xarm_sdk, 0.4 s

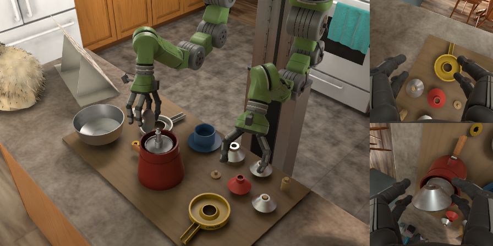R 628 -27 233, 32 24 -92, -89 -25 -38, 74, tips 18 -45 147, 18 45 146, -18 46 147, -18 -46 147. L 563 343 240, 59 25 -77, 38 -93 -1, 93, tips 18 55 147, 18 -54 147, -18 -54 147, -18 54 147. Base. Camera 1249 840 1057, -53 -57 -63, -72 69 -1
right.set_servo_cartesian([628.1, -27.3, 233.1, -157.6, 7.8, -70.8])
right.set_gripper_position(502)
right.move_thumb(18.5, -45.3, 146.6)
right.move_index(18.4, 45.2, 146.3)
right.move_middle(-18.4, 46.0, 146.5)
right.move_ring(-18.4, -45.8, 147.3)
left.set_servo_cartesian([562.6, 343.5, 240.0, -179.6, -39.9, 22.0])
left.set_gripper_position(624)
left.move_thumb(18.5, 54.5, 146.8)
left.move_index(18.4, -54.1, 146.7)
left.move_middle(-18.4, -53.7, 147.1)
left.move_ring(-18.4, 54.0, 146.7)
base.move(0.0, 0.0, 0.0)

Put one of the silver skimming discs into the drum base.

right.set_servo_cartesian([627.8, -22.2, 245.6, -151.2, -6.6, -65.0])
right.set_gripper_position(505)
right.move_thumb(18.5, -44.9, 146.6)
right.move_index(18.4, 44.7, 146.2)
right.move_middle(-18.4, 38.9, 146.5)
right.move_ring(-18.4, -39.8, 146.3)
left.set_servo_cartesian([562.4, 343.5, 240.1, -179.6, -39.9, 22.0])
left.set_gripper_position(628)
left.move_thumb(18.5, 54.8, 146.8)
left.move_index(18.4, -54.4, 146.7)
left.move_middle(-18.4, -54.1, 147.0)
left.move_ring(-18.4, 54.4, 146.6)
base.move(0.0, 0.1, 0.0)
